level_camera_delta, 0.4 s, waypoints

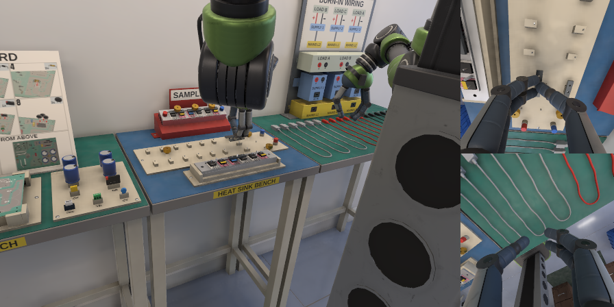R 400 280 926, 0 100 0, 100 0 -2, 24, tips 0 -21 146, 12 20 147, -12 20 147. L 47 345 851, 0 100 0, -49 0 87, 0, tips 0 7 145, 12 -5 147, -12 -6 146. Base. Camera 392, 3 43 90, 100 -7 0

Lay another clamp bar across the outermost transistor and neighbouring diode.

R500500499500500500501t500499500i500500500m500500500 L460479386499495500500t500496498i500505498m500503499
